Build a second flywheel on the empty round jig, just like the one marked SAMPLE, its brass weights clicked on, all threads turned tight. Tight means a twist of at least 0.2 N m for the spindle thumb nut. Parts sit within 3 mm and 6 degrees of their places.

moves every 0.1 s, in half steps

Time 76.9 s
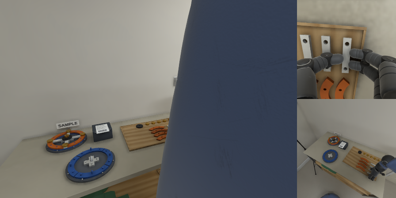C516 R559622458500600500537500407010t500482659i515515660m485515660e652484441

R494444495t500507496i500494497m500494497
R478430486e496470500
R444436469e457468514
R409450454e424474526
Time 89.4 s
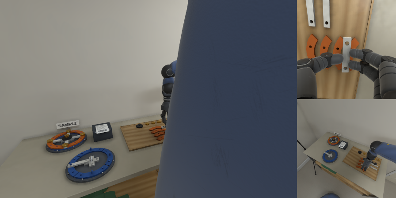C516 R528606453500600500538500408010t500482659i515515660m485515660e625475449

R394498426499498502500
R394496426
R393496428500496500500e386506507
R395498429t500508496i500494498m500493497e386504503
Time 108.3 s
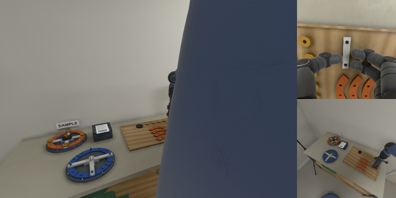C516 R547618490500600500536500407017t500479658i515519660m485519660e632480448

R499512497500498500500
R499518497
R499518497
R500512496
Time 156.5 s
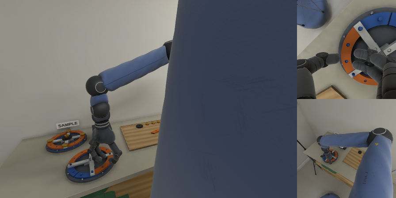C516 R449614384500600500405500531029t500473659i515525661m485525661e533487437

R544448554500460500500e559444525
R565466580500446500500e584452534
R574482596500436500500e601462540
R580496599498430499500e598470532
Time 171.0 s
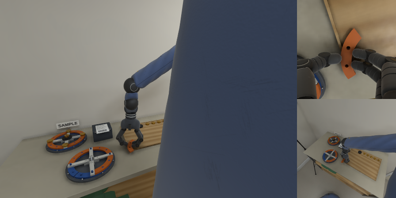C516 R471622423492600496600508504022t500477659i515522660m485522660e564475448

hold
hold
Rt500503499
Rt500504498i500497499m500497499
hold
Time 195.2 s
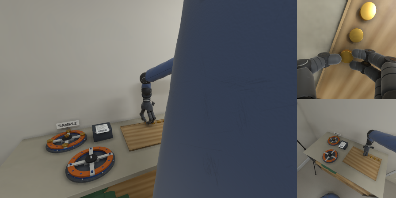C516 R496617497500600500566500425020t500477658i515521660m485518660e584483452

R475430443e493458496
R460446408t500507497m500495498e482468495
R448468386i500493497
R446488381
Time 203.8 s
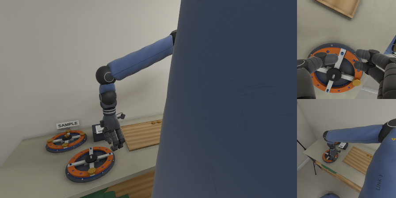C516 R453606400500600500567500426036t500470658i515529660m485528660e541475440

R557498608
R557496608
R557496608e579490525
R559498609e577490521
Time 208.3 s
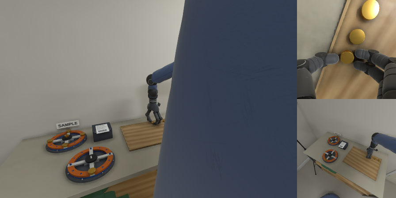C516 R508622502500600500566500425033t500471658i515528660m485527660e592485453

Ri500495500m500495500
Ri500495500m500495500
Rt500501500i500495500m500495500
Rt500497500i500499500m500495500
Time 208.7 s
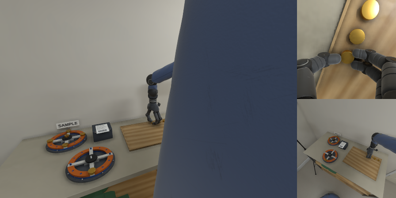C516 R508622502500600500566500425022t500476659i515522660m485521660e592485453

Rt500499499i500499499m500499499
Rt500503498i500498499m500499499
Rt500506497i500496498m500498498
Rt500502500i500499500m500500499
Rt500502500i500497500m500499500
hold
Ri500497499
Rt500503500m500498500
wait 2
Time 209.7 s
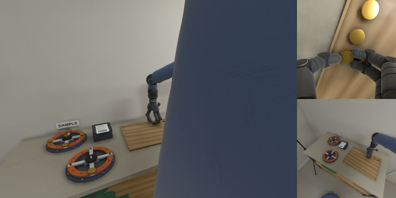C516 R508622502500600500566500425021t500477658i515521660m485519660e592485453

Rt500503499i500497498
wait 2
R499488497
R499474497
R496450494
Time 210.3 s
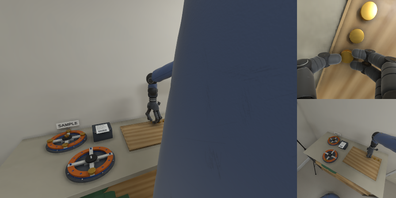C516 R508619502500600500566500425020t500477658i515521660m485519660e592484453

R493432483
R473432452
R453444420
R440466398e472486497
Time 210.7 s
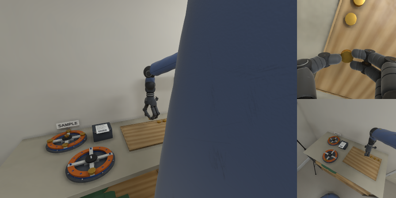C516 R503608493500600501566501425020t500477658i515520659m485519660e594477452

R438484392t500503499i500496499m500498499e463492497
R437494389e461504498
R437496389e454506497
R439498390t500505498i500495498m500496499e448510496
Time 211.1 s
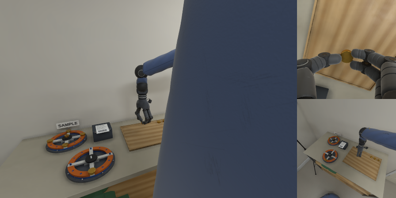C516 R488606468500600501566500425019t500477658i515520660m485519660e586475451

R437496390e445506494
R436496389
R437498390t500506497i500494497m500495497
R439498390
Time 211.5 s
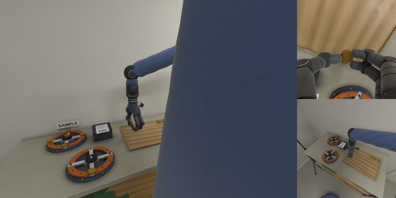C516 R474606444500600501566500425019t500478659i515520660m485519660e574476450

R437496390
R437496390500502500500e428506483
R437498390e425504480
R439498390
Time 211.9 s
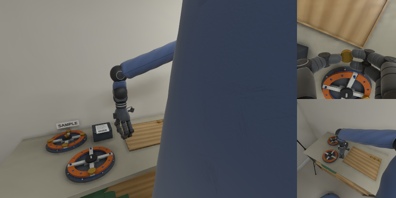C516 R460606421500600501565501424019t500478659i515520660m485519660e558477446

R440500393
R447504406
R456512419
R470522444
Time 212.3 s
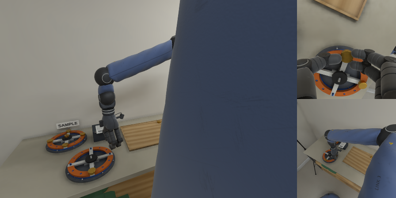C516 R450608403501600501565500424019t500478659i515520660m485519660e542481441

R481530466
R491528482
R496518494
R501508498
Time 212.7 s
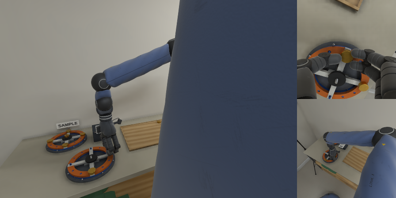C516 R448614400501600501565500424019t500478659i515520660m485519660e538486439

hold
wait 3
Rt500507497i500493497m500494498
hold
hold
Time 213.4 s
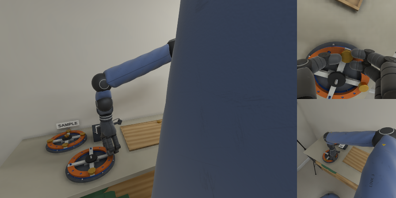C516 R448614400500600500565500424019t500478659i515519660m485519660e538486439

hold
R499500497
hold
R500502496e496502498
R500504496e496500498
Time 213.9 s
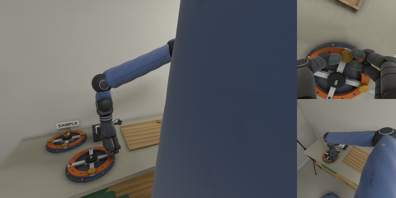C516 R448615400501600501565500424019t500478659i515519660m485519660e538486439

R499506497
R499506497
R499502497
hold
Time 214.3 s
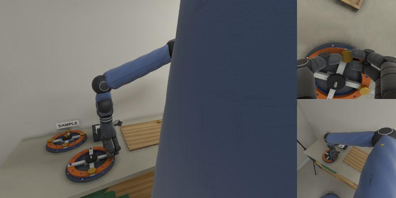C516 R448616400500600500565500424019t500478659i515519660m485519660e537486439

hold
R500502496
R499508497
R499512497
R499514497
R499518497
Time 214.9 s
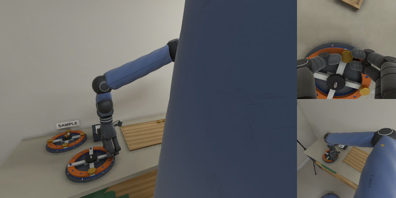C516 R448617400500600501565500424019t500477658i515519660m485519660e537487439

hold
R499516497
hold
R500508496
R500500496
hold
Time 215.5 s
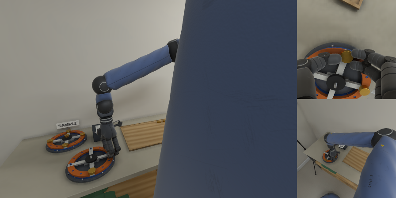C516 R448617400500600500565500424019t500477658i515520660m485519660e537487439

R500500496
hold
hold
R499496497
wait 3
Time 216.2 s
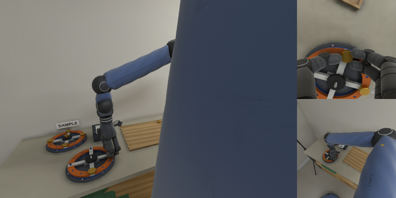C516 R448616400500600500565500424019t500478659i515520660m485519661e537487439

Ri500494498m500494497
Rt500503499i500497499m500497499
Rt500499500i500501500m500501500
Rt500498500i500502500m500502500
Rt500496500i500504500m500504500
Rt500495500i500505500m500505500
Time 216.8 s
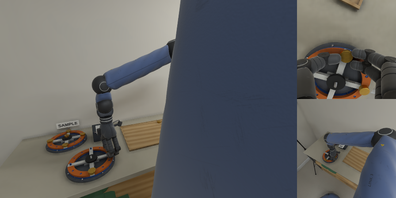C516 R448616400500600500565500424022t500476659i515521660m485520661e537487439

Rt500492500i500508500m500509500
Ri500506500
Rt500497500m500504499
hold
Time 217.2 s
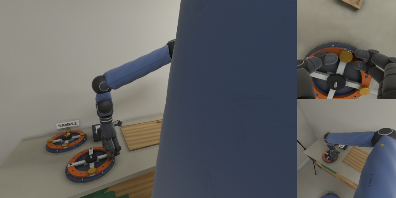C516 R448616400500600500565500424037t500469659i515528660m485528661e537487439

Rt500501500
hold
R500496496
R500486496
R501476498
R510464512
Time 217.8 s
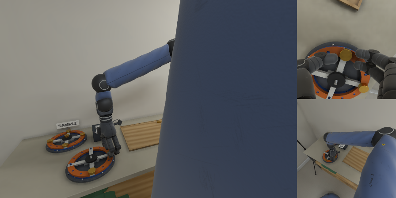C516 R448614400500600501565500424036t500470659i515529660m485528660e538485439

R522454531
R541458561
R558474588
R567488602e586488530
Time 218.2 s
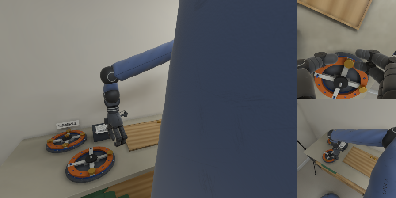C516 R457606412500600501565500424036t500470659i515529660m485528660e550480444

R569494607e589486527
R570496605e585492523
R571498603e584498520
R571496603e581496517
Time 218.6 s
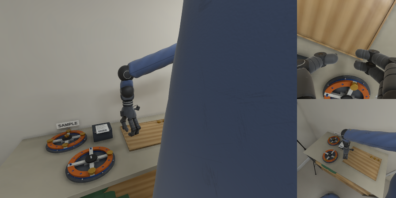C516 R472606436500600500565500424036t500470659i515529660m485528660e570477449

R570498605500498500500e579494513
R570498605
R572498606
R571498603
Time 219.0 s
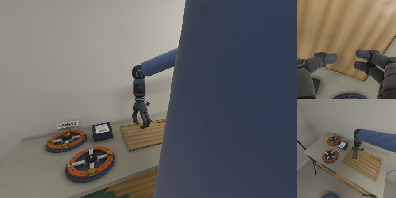C516 R488606459500600500566500425036t500470659i515529660m485528660e586476451

R571496603e550496503
R572496606
R569496607
R568498604
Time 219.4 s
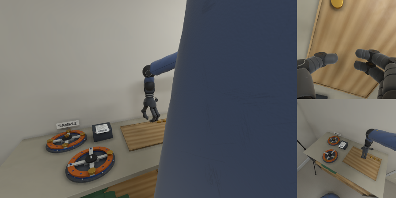C516 R503606482500600499566500425036t500470659i515529660m485528660e598475452

R569500602
R565506594
R557516583e504516502
R538528558e492522503
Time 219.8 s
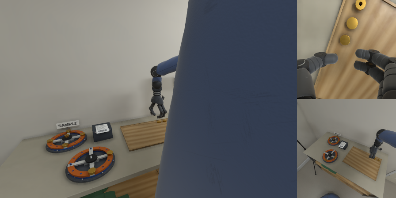C516 R518608503500600499566500425036t500470659i515529660m485528660e603477452

R519540528e487526503
R507538508e487530503
R502524501
R501510498
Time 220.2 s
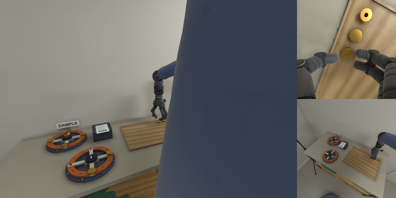C516 R520616508500600500566500425036t500470659i515529660m485528660e602481452

R500502496
hold
hold
hold
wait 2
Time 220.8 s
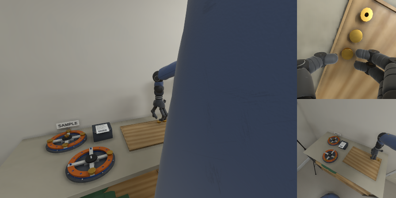C516 R520617507500600500566500425036t500470659i515529660m485528660e602482452

R498496495
hold
hold
R499504497
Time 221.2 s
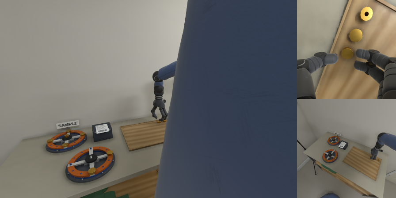C516 R520617507500600500566500425036t500470659i515529660m485528660e602482452

R499514497
R500520496500498500500
R501520498e486514502
R501514498500500500500
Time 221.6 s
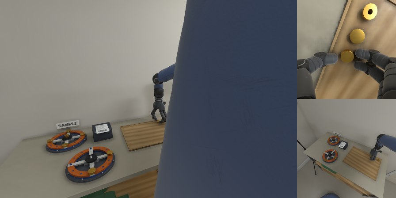C516 R520621507500600500567500425036t500470659i515529660m485528660e601484453

R499506497
R500504496
hold
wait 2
Rt500504500i500495500m500496500
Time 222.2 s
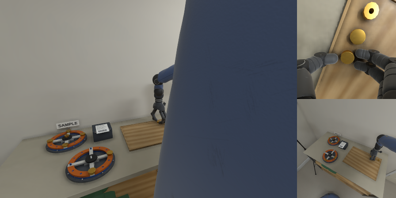C516 R520623507500600500566500425036t500470659i515529660m485528660e600485453

Rt500505500m500495500
Ri500495500m500495500
Rt500503500i500494500m500495500
Rt500502500i500495500m500495500
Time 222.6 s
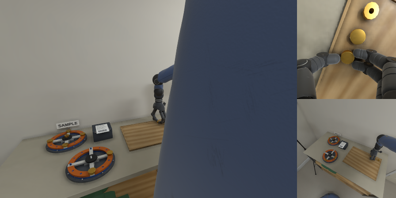C516 R520623507500600500566500425026t500475659i515523661m485523660e600485453

Rt500503500i500494499m500495500
Rt500498500i500500499m500495500
Rt500501499i500498499m500499500
Rt500504497i500496498m500498498
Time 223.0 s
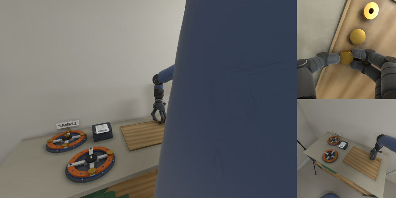C516 R520623507500600500566500425023t500474659i515521660m485519660e600485453

Rt500506497
hold
Rt500505499i500495499m500497499
hold
Ri500494498m500496499
Rt500506498
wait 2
R500486496t500507497i500493497m500495498
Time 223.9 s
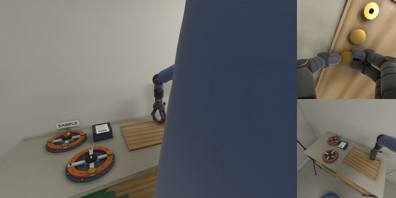C516 R520622507500600500566500425021t500476658i515520661m485519660e600484453

R500472496
R499448497t500507498i500492497m500494498
R496426494t500507497
R475412474
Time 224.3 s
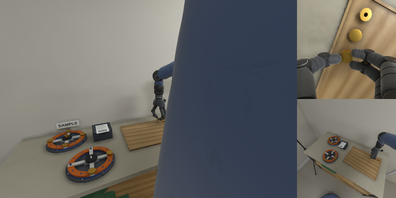C516 R520613507500600500566500425019t500477659i515519661m485518660e603479452

R449418450
R424442430e456474498
R412470417e440488499
R407488410e436500499
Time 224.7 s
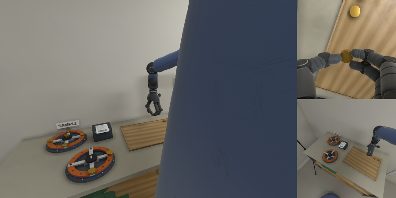C516 R506601494500600500566500425019t500477659i515519661m485518660e597472452

R408496408498502499500e434506498
R409498409
R409496409
R409496409500500500500
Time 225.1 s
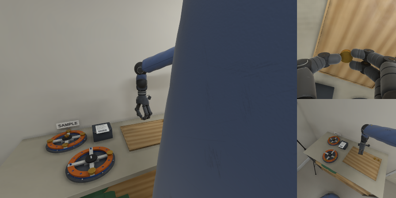C516 R486601475501600500565499424019t500477659i515519661m485518660e583473451

R407496410
R408498408e415510486
R408498408e412510482
R409496411e416508480
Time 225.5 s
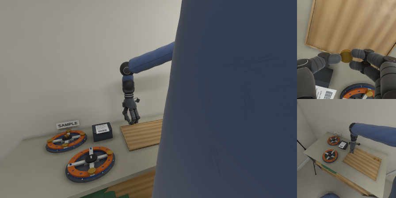C516 R466601456501600500565500424019t500477659i515519661m485518660e565474448

R410498412499502502500e413512476
R409496411
R410496412
R409498409
